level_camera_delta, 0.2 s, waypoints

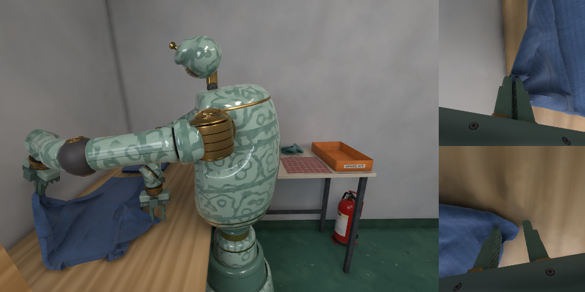R -276 539 730, -1 100 0, 99 1 14, 32. L -661 357 661, -44 89 12, 83 46 -31, 4. Base. Camera 1357, -1 31 95, 100 4 0

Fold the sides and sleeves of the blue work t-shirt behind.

R500505500 L500500500500500500501 B500500500
